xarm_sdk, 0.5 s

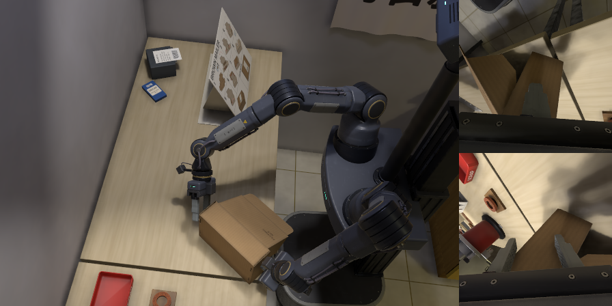R 606 151 109, -2 72 -69, -47 -62 -63, 60. L 396 324 110, 26 -44 -86, 60 77 -21, 0. Base. Camera 574 876 1485, -3 -58 -81, -100 -2 6
right.set_servo_cartesian([605.8, 150.6, 109.1, -137.6, 20.4, -19.6])
right.set_gripper_position(460)
left.set_servo_cartesian([395.8, 323.8, 109.7, -166.0, 27.6, 148.6])
left.set_gripper_position(0)
base.move(0.0, 0.0, 0.0)

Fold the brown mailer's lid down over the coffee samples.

right.set_servo_cartesian([607.1, 134.2, 131.8, -137.3, 22.2, -23.1])
right.set_gripper_position(135)
left.set_servo_cartesian([395.2, 333.1, 132.7, -166.0, 28.4, 144.3])
base.move(0.0, -0.2, 0.0)
